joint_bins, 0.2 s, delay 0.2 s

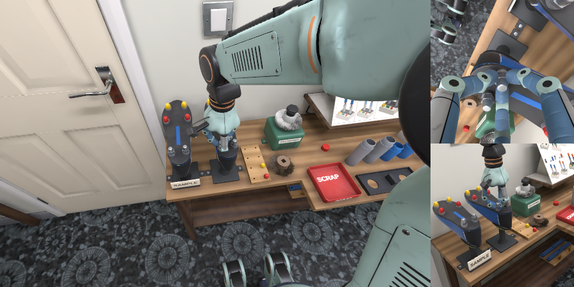R joints -18 5 106 -4 59 20, 397 126 200, 0 -1 -100, 100 0 0, 12, tips 0 -14 146, 12 7 146, -12 7 147. Torso joints 164. Base. Head -9 52. Camera 55 198 647, 61 -10 -79, -16 -99 0

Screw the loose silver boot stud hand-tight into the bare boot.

128 128 128 128 128 118 30 128 124 129 134 131 130 123 131 130 128 128 128 128 128 128
